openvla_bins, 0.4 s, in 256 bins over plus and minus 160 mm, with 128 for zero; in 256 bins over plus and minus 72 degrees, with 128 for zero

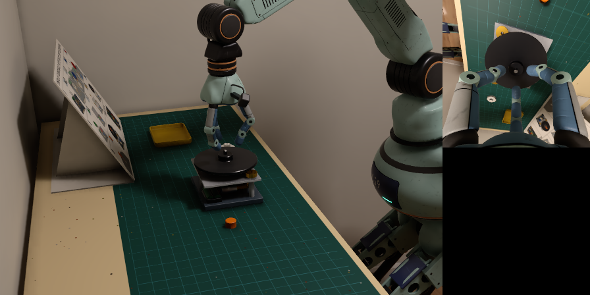R 7 -18 1283, 3 92 40, -100 2 5, 42, tips 0 -29 147, 25 15 146, -25 14 146. Base. Camera 621, -3 -92 -40

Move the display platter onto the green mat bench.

129 148 137 128 127 128 61 128 132 128 125 126 128 131 127 128 128 128 128
